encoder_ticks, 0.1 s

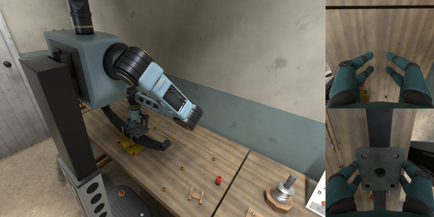R joints 37 32 -92 128 -144 95 95, 211 -51 160, 0 -1 -100, -100 0 0, 85, tips 19 -50 131, 19 51 132, -19 51 131, -19 -50 132. L joints 84 83 -120 104 -101 55 24, 364 427 159, 0 0 -100, 100 -1 0, 27, tips 18 22 131, 19 -22 131, -19 -22 131, -19 22 131. Torso joints 891. Base. Camera -245 -627 740, 64 56 -52, 66 -75 2
2472,2407,1002,3507,412,3128,3131,85,19,-50,131,19,51,132,-19,51,131,-19,-50,132,3001,2994,683,3234,898,2673,2325,27,18,22,131,19,-22,131,-19,-22,131,-19,22,131,891,0,0,2048

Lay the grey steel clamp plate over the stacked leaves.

2473,2402,1003,3507,414,3132,3133,70,18,-19,128,20,3,124,-18,1,121,-18,-2,123,3001,2994,683,3235,898,2673,2325,27,18,22,131,19,-22,131,-19,-21,131,-19,22,131,891,0,0,2048
